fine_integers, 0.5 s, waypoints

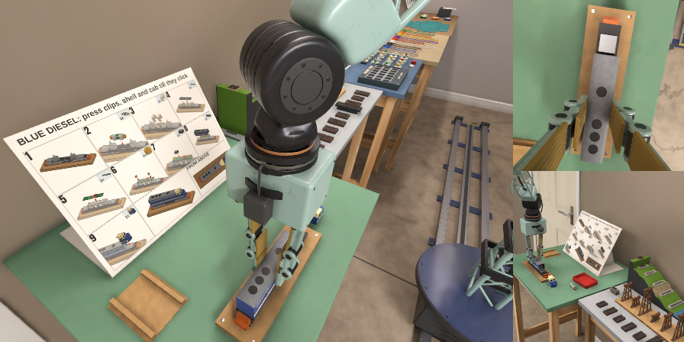R 770 -609 70, 1 0 -100, -1 100 0, 34. Camera 1024 -483 505, -66 -42 -62, -54 84 1
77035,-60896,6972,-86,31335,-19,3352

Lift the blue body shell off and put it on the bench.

76468,-63082,13569,-85,31336,-19,2590
